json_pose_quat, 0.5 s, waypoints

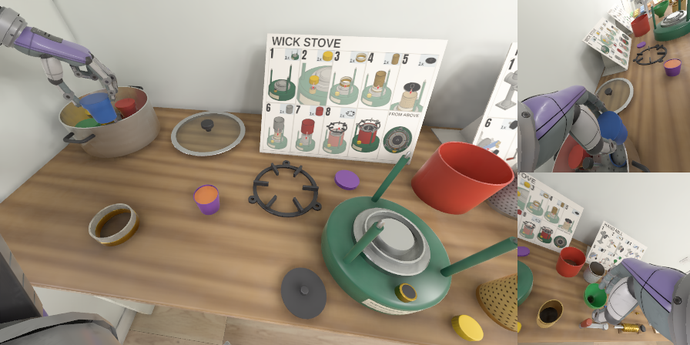R 453 -339 1153, 0 0 -100, 100 10 0, 40, tips 15 19 125, 24 74 125, 7 74 125, -10 40 66. L 330 603 1037, 0 -1 -100, -88 48 0, 51, tips 15 -13 124, 25 -80 125, 7 -79 125, -10 -43 56. Base. Head 33 48. Camera 165 43 1270, 56 36 -74, 54 -84 0
{"right": {"position": [0.453, -0.339, 1.153], "rotation": [0.001, 0.672, 0.740, 0.001], "gripper": 0.040, "thumb": [0.015, 0.019, 0.125], "index": [0.024, 0.074, 0.125], "middle": [0.007, 0.074, 0.125], "ring": [-0.010, 0.040, 0.066]}, "left": {"position": [0.330, 0.603, 1.037], "rotation": [0.001, 0.510, -0.860, 0.003], "gripper": 0.051, "thumb": [0.015, -0.013, 0.124], "index": [0.025, -0.080, 0.125], "middle": [0.007, -0.079, 0.125], "ring": [-0.010, -0.043, 0.056]}, "base": [0.000, 0.000, 0.000], "head": [0.574, 0.838]}

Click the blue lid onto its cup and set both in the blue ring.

{"right": {"position": [0.454, -0.339, 1.153]}, "left": {"position": [0.344, 0.645, 1.036], "rotation": [-0.001, 0.513, -0.859, 0.000], "gripper": 0.037, "thumb": [0.019, -0.050, 0.114], "index": [0.022, -0.060, 0.121], "middle": [0.006, -0.062, 0.120]}}
